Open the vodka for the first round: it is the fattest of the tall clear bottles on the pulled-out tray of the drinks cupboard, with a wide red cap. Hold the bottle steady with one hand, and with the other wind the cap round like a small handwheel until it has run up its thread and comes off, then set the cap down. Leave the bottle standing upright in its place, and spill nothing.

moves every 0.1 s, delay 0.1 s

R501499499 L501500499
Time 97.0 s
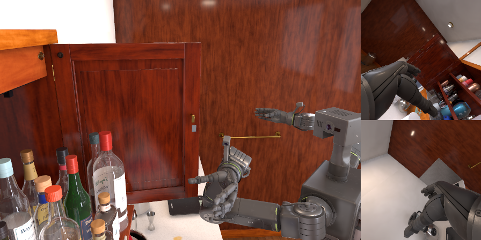C518 R597593567402494483483502599081t513490603i518589604m503590605r489590602l476588586e715609568 L514585385413499450450497587081t513510603i518411604m503411605r489410602l476412586e531651464

hold
Ri501500500r500491501l500498501
Rm501500500r500464495l502480506
Ri502500500m502500500r502446473l505455497
Rr502456456l506448473
Rl504467460
Rl502489468
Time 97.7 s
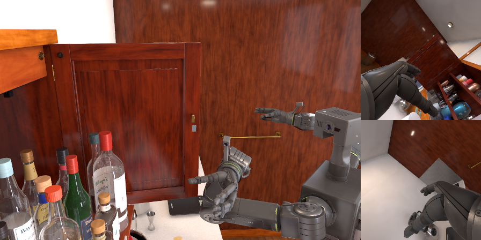C518 R597593567402494483483502598081t513490603i520589604m505590605r491534569l482535574e715608568 L514585385413499450450497587081t513510603i518411604m503411605r489410602l476412586e532651464

Rl500500487
Rr500500498l500500496
Rr500500498 Lt500501500i500498500
Lt500507497i500492496m500495498r500498499
Rr500500498 Lt500514492i500488493m500490494r500492496l499496497
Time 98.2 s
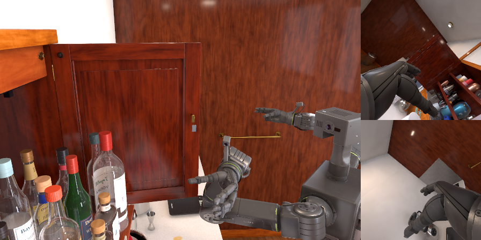C518 R597593567402494483483502599081t513489603i520589604m505590605r491533558l482532551e715608568 L514585385413499450450497587081t513511603i518411604m503410605r489410602l476412586e532651464

Lt499517489i500483489m500483488r500488493l499491493
Lt499515488i500484488m500487490r500482488l498485486
Rr500501499 Lt500508492m500491493r500487490l499487488
Lm500494495
Li500497496m500496497r500497497
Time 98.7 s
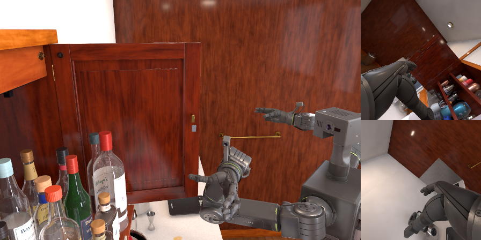C518 R597593567402494483483502598081t513489603i520589604m505590605r491533556l482532551e715608568 L514585385413499450450497587081t512531590i518392592m503393593r489391590l475400575e531651464

Lt500501499l499497497
L500500501500501501500i500499499r500499499l499497496
L497502504500503501500l499497496
L491505510500507503500
L485508518499511504500
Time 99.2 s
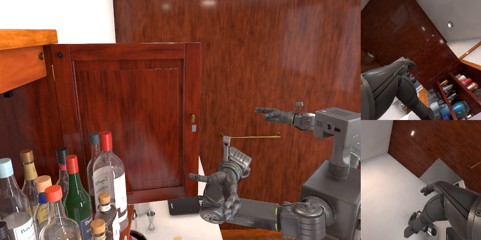C518 R597593567402494483483502599081t513489603i520589604m505590605r491534556l482532551e715608568 L513586386412498453453497588081t512531589i518390589m503390591r489389588l475397572e532652465

L477512527499515506500
L471515535499519507500l499498497
L467517540499521508500
L465518543499522508500e515532514
L465519543499523508500e512539502
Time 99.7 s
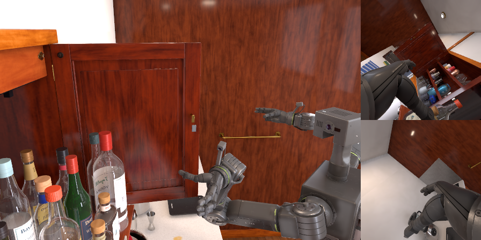C518 R597593567402494483483502599081t513489603i520589604m505590605r491534556l482532551e715608568 L501591401404488475476495597081t512531589i518390589m503390591r489389588l475397572e537661472

L464520543498523508500e513540499
L464520544498524507500e511542490
L463520544499524507500e510542484
L464519545499524507500e507544471
L464520545499524507500e507544464
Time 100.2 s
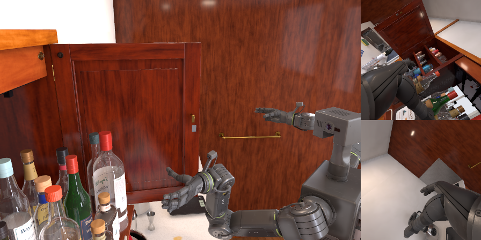C518 R597593567402494483483502598081t513489603i520589604m505590605r491534556l482532551e715608568 L487598417402479503504496600081t512531589i518390590m503390591r489389588l475396572e540674470

L466519543499523507500e508537469
L468518539499521506500e509529479
L475514532499517506500
L482510524499513504500
L490506515
